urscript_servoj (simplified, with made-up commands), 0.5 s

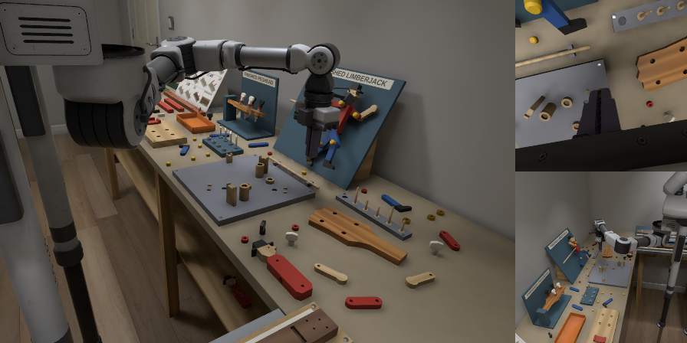R joints -62 98 83 111 80 93 123, 697 48 134, 1 0 -100, 12 -99 0, 3. Torso joints 635. Base. Camera 222 -591 440, 41 81 -43, 90 -43 5
servoj([-1.0898, 1.7164, 1.4534, 1.9414, 1.3994, 1.6214, 2.1534])
rq_move(247)
set_torso([0.635])
set_base([0.000, 0.000, 0.0000])

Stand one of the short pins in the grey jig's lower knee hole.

servoj([-1.5034, 1.6701, 1.3707, 2.3080, 1.3617, 1.6511, 2.1951])
rq_move(255)
